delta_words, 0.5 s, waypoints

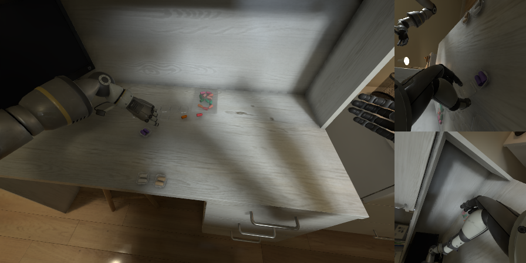R 297 182 200, -90 -11 42, 35 40 85, 81, tips 13 -10 103, 18 89 104, 3 90 105, -11 90 102, -24 88 86. L -168 451 418, 25 89 38, -82 -1 58, 19, tips 13 -16 104, 13 -60 105, 5 -37 56, -8 -34 50, -18 -34 45. Camera 1231, 0 77 63, 100 0 0

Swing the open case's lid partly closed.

R right 0 L left 3 up 3 near 4 tipaway 9 tipright 6 close 15t500494499i501506499m500500500r500501501l500500500
